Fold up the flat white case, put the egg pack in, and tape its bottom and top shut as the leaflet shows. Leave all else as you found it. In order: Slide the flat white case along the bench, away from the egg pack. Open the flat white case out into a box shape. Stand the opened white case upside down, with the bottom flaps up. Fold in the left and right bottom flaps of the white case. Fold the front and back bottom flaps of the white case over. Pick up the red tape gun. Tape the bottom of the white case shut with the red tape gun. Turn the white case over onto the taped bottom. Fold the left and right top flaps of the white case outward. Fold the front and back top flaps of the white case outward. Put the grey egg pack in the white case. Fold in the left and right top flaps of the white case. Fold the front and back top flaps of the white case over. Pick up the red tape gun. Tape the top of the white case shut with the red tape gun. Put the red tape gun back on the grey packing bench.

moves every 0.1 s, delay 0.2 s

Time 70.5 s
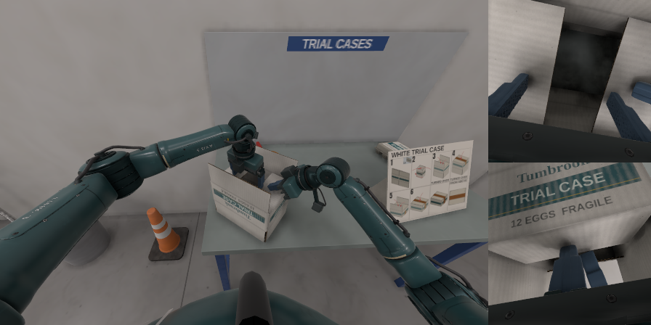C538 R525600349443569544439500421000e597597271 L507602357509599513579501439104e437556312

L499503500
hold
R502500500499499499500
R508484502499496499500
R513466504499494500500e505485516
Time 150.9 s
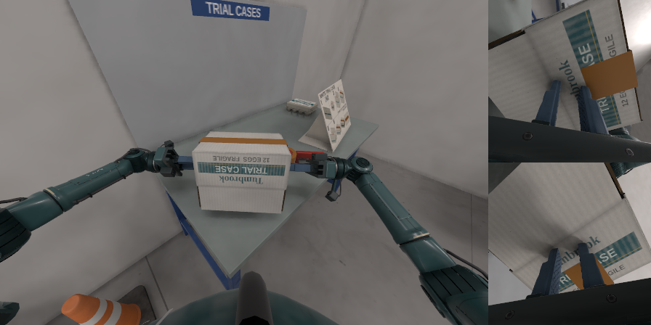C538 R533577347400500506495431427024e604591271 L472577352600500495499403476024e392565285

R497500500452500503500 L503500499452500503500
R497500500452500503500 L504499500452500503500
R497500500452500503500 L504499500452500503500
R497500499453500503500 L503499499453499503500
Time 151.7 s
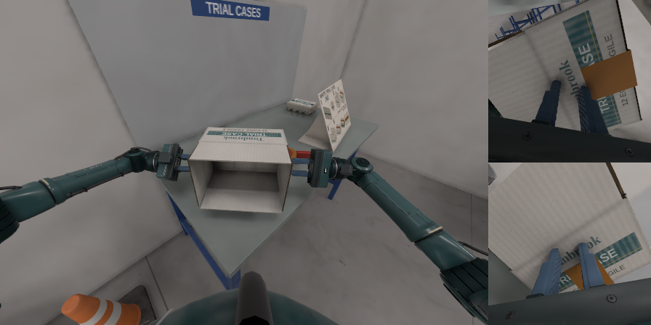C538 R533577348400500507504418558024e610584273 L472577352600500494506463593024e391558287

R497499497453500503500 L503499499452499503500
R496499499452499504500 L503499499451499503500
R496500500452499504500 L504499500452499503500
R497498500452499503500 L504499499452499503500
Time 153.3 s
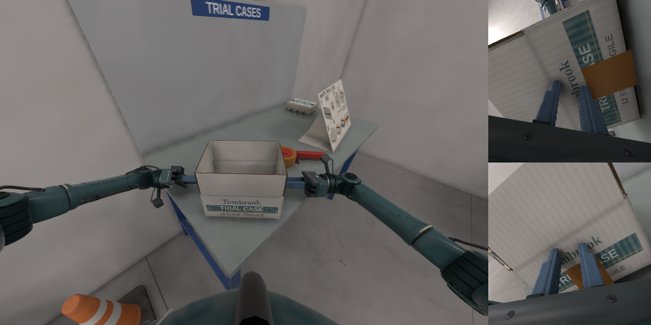C538 R533595348400501505505538593024e609584274 L472595351600499496503582557024e395562290

hold
hold
R497502499 L503503500
R500502499e496506499 L500503500
R514496498e498508494 L485498501
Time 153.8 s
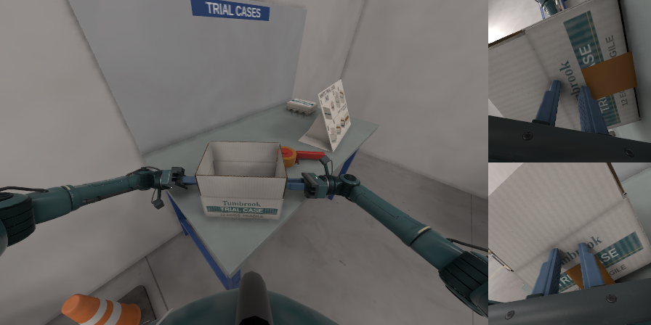C538 R533596348400501505505537593024e609584274 L472595351600499496503582557024e395562290

R531486498e506502491 L468488502
R538474498e515491492 L462474502
R534467499e517485495 L467467502
R519477500e511488498 L481477501
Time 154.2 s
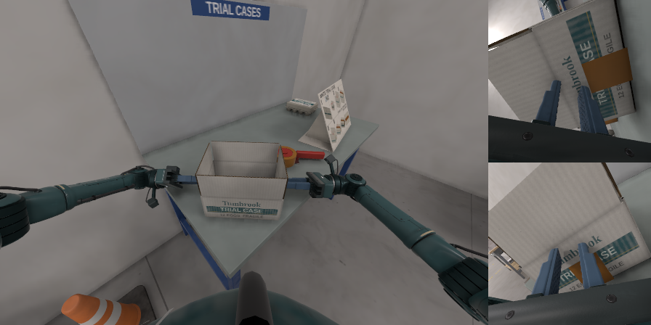C538 R542592347400501505504538593024e611585271 L464592351600500496503582557024e391558288

R506491500 L494491500
hold
hold
hold
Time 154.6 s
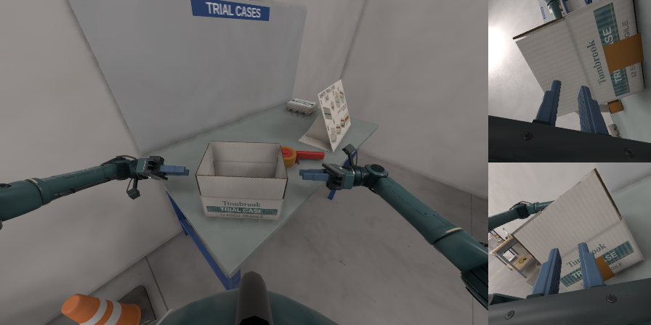C538 R548584347400501504504538593024e614582270 L457584352600500496503582557024e389555286

R500497500e499497500 L500497500e500496500
R500490500e499491500 L500490500e500490500
R500483500e500483500 L500483500e500483500
R500478500e501479500 L500478500e500479500
R500474500e501478500 L500474500e499477499
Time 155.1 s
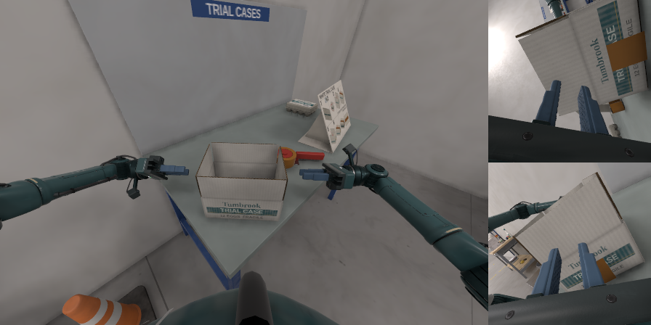C538 R549584347400500504504537593024e614581270 L457584352600500496503582558024e389554286

R500475500e501478500 L500475500e499477499
R500479500e501479500 L500479500e500479500
R500480500e500480500 L500480500e500480500
R500480500e500480500 L500480500e500480500
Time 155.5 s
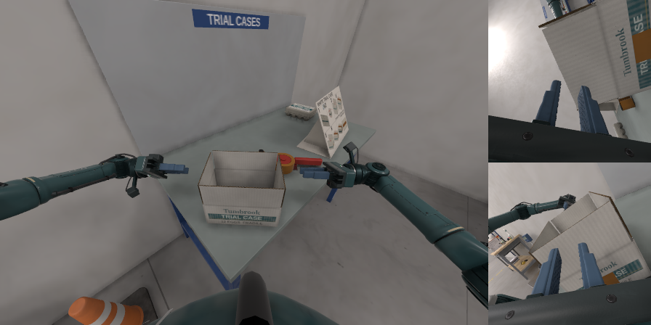C538 R548582347400500504504537593024e615580270 L457582352600500496503582557024e389553286

R500480500e500480500 L500480500e500480500
R500482500e500481500 L500482500e500481500
R500481500e500481500 L500481500e500481500
R500481500e500481500 L500481500e500481500
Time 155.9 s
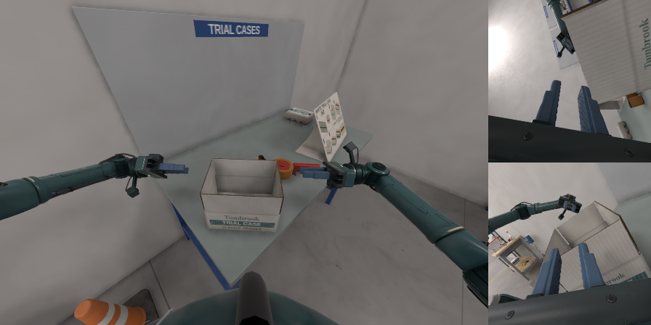C538 R549582347400500504504537593024e615580270 L457582352600500496503582557024e389553286

R500482500e500481500 L500482500e500481500
R500484500e499482500 L500484500e501482501
R501488500e498483500 L500487500e502484501
R500495500
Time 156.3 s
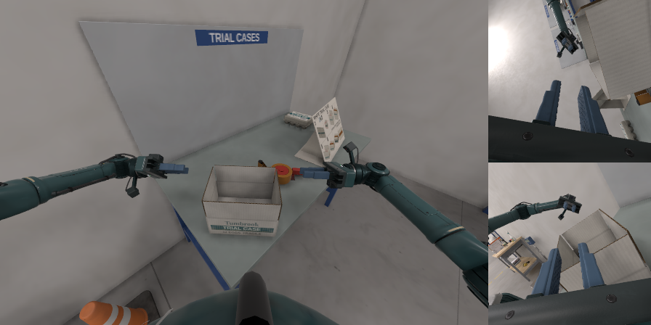C538 R548583347400500504504537593024e615580270 L457583352600500496503582557024e389553286

hold
hold
hold
hold
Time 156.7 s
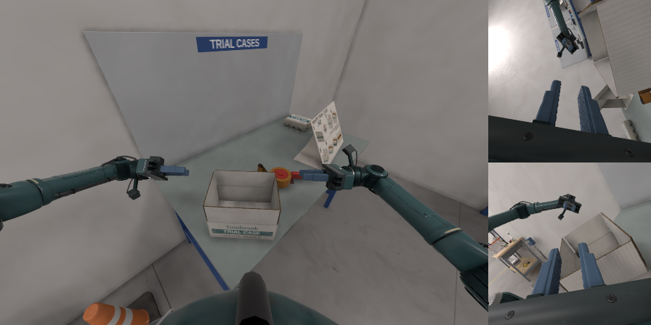C538 R548585347400500504504538593024e614582270 L457585351600500496503582557024e389555286

R495495496507498502476
R490491493514495503500
R487490491516494503500
R488489492516494503500
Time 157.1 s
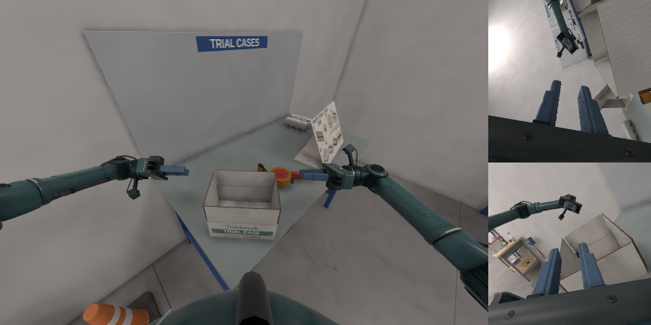C538 R547583346400498502501531595020e613583271 L457584352600500496503582557024e389555286

R488490491517494504500
R488490491517494504500
R489491491516494504500
R489490491517495505500
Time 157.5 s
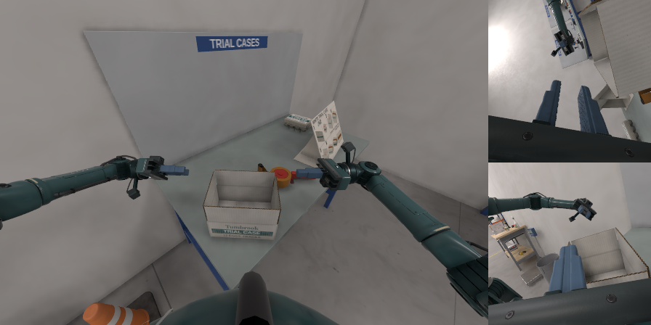C538 R542579342400494492492506599000e610585273 L457584352600500496503582557024e389555286

R490491491517495505500
R490491491516495505500
R491490491516495505500
R491491491516495505500
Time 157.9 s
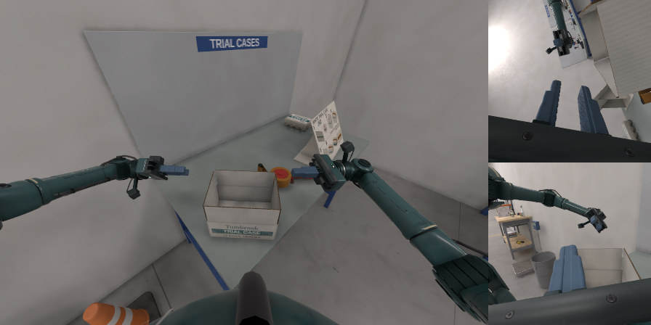C538 R537575338402491482484480597000e606587275 L457584352600500496503582557024e389555286

R491492491516495505500
R491493491516496506500
R491493491516496506500e494501505
R491493491516495506500
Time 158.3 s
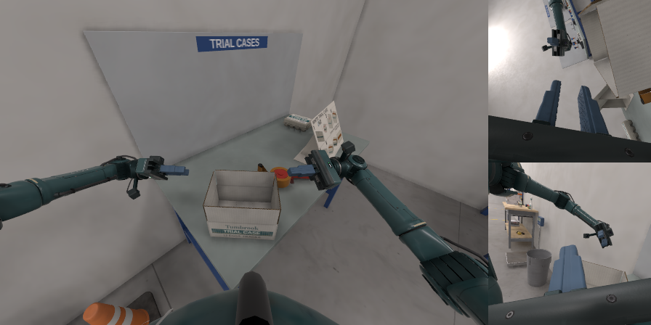C538 R533571334404488473480457588000e602588276 L457584352600500496503582557024e389555286

R492493492516496506500
R493494492516496506500
R493495491516496506500
R493495491517496506500
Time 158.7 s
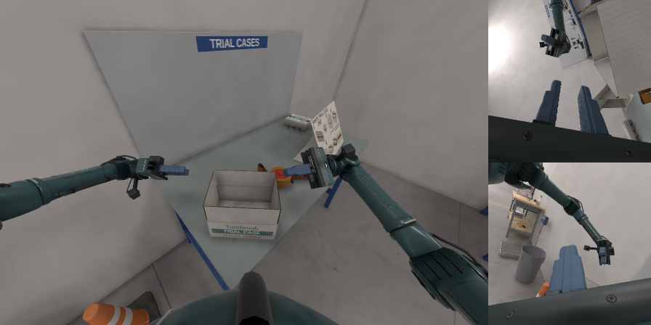C538 R530568331407487465480437575000e600589278 L457584352600500496503582557024e389555286

R492495492516496506500
R493495492516496505500
R493496492516496506500
R494497492516496506500
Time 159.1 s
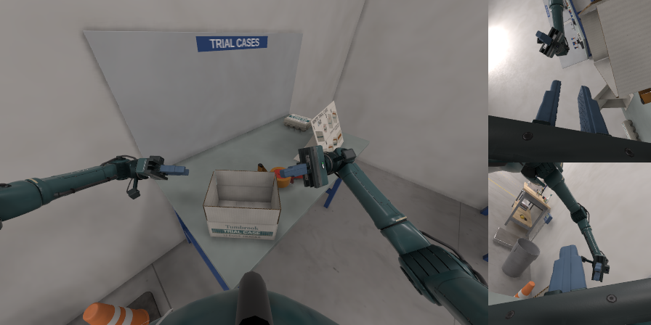C538 R527566327411489455483417554000e595590281 L457584352600500496503582557024e389555286

R494498493516496506500
R494499493516496506500
R494499494516496506500
R494499494516496506500
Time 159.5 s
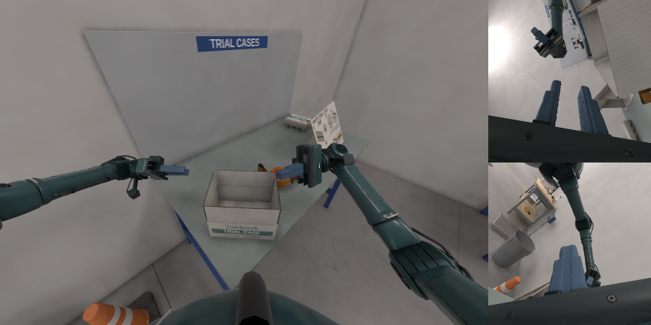C538 R524565323415493448488406531000e592590283 L457584352600500496503582557024e389555286

R494500494516496506500
R494501494516496506500
R495502494516496506500
R496502495515496505500
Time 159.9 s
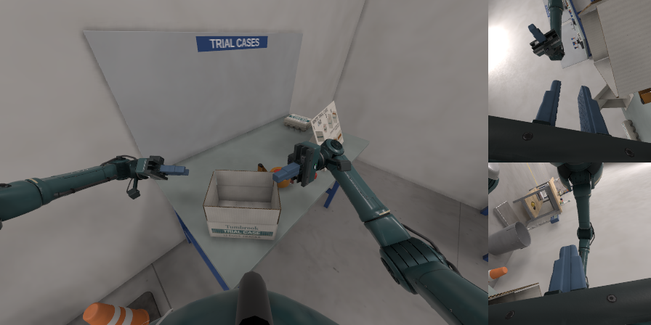C538 R521565321419499442497400506000e588590285 L457584352600500496503582557024e389555286

R497501497509497503500
hold
R500500500501500500500
hold
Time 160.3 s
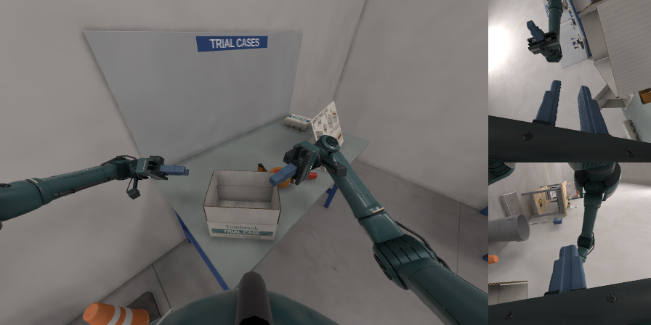C538 R520566319421504438503401489000e586590286 L457584352600500496503582557024e389555286

hold
R499502499506498502500e505494502
R497503497513496504500e507490505
R497504496516495505500e507490506
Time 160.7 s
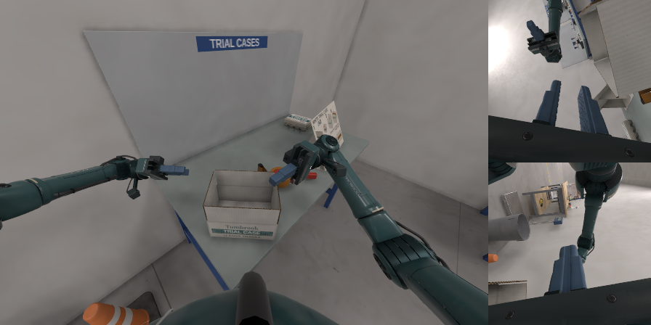C538 R520566319422505438503401487000e587589286 L457584352600500496503582557024e389555286

R497505496516495505500e505491505
R498506498516495505500e502493505
R499507498516495505500e502492506
R499508499516494505500e504491505
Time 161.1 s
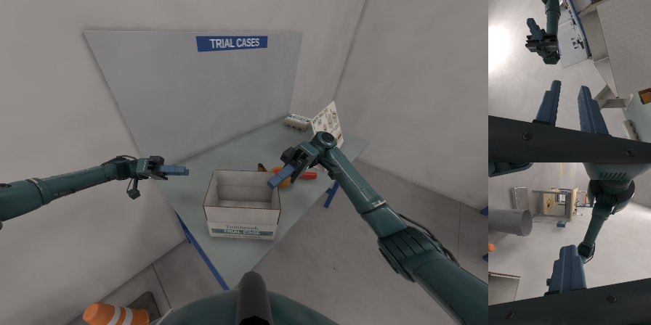C538 R518568317426514435512407465000e589585289 L457584352600500496503582557024e389555286

R500508499517494504500e506488506
R501508500517494504500e507488505
R502509501516494504500e507487505
R503510501516493503500e507487505
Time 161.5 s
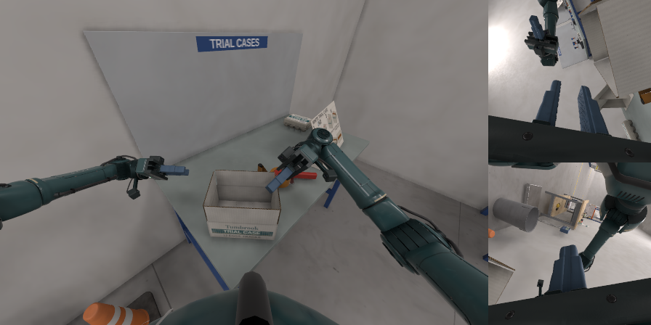C538 R518571317430524433521418448000e590582290 L457584352600500496503582557024e389555286

R504510502516493503500e507487505
R505511503516492503500e507487504
R506511503516492503500e507486504
R508511504516492502500e508486503
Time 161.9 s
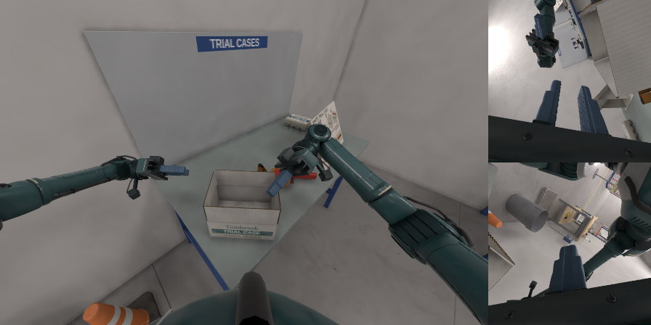C538 R520576318435538434533436431000e594575293 L457584352600500496503582557024e389555286

R509512505516492502500e508486503
R510512506515491502500e507486503
R512512506515491502500e506489502
R514511507515490501500e506490501
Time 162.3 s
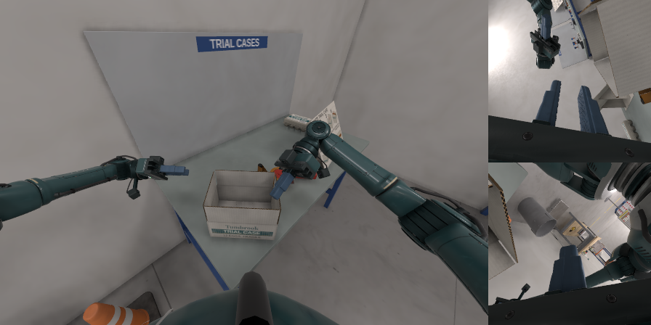C538 R523581319442551437545455423000e597569294 L457584352600500496503582557024e389555286

R515511507515489501500e507486502
R516511508514490500500e508485501
R518511508514490500500e508487500
R520511509513489500500e506490500
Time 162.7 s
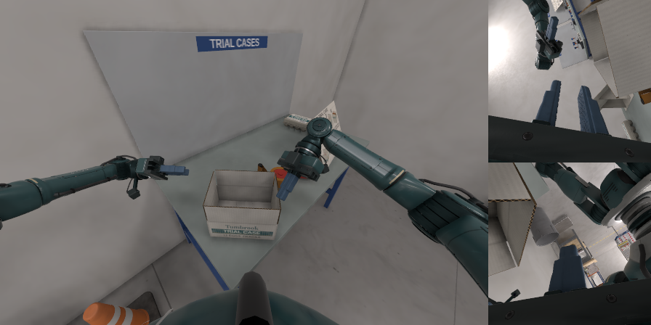C538 R529586323450564441557474423000e600563295 L457584352600500496503582557024e389555286

R521511510513488500500e507487500
R522509510513487499500e508485499
R524508509513487499500e508489498
R526508509512487498500e508490497
